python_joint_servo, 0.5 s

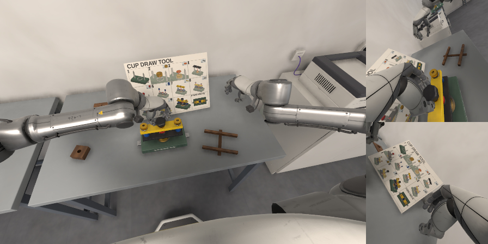R joints 27 78 -57 121 5 -36 64, 609 -346 1041, 36 -8 -93, 86 40 30, 36, tips 14 24 134, 26 76 136, 7 77 135, -11 43 72. L joints 57 43 -73 119 49 -54 29, 555 3 1009, 0 1 -100, -47 88 1, 38, tips 14 -24 134, 25 -80 136, 6 -77 135, -11 -44 64. Torso joints 864. Base. Camera 130 -15 1553, 59 -12 -80, -20 -98 0
right.servo_j([0.472, 1.367, -0.989, 2.110, 0.085, -0.632, 1.112])
right.gripper.move(0.036)
right.move_thumb(0.014, 0.024, 0.134)
right.move_index(0.026, 0.076, 0.136)
right.move_middle(0.007, 0.077, 0.135)
right.move_ring(-0.011, 0.043, 0.072)
left.servo_j([1.000, 0.753, -1.275, 2.070, 0.850, -0.950, 0.500])
left.gripper.move(0.038)
left.move_thumb(0.014, -0.024, 0.134)
left.move_index(0.025, -0.080, 0.136)
left.move_middle(0.006, -0.077, 0.135)
left.move_ring(-0.011, -0.044, 0.064)
torso.move(0.864)
base.move(0.000, 0.000, 0.000)

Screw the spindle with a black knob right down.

right.servo_j([0.472, 1.369, -0.989, 2.117, 0.084, -0.639, 1.113])
right.move_index(0.026, 0.077, 0.136)
right.move_ring(-0.011, 0.044, 0.071)
left.servo_j([1.224, 0.678, -1.292, 1.731, 1.869, -1.051, -0.963])
left.gripper.move(0.000)
left.move_thumb(0.015, -0.050, 0.127)
left.move_index(0.024, -0.062, 0.132)
left.move_middle(0.006, -0.062, 0.130)
left.move_ring(-0.011, -0.047, 0.060)
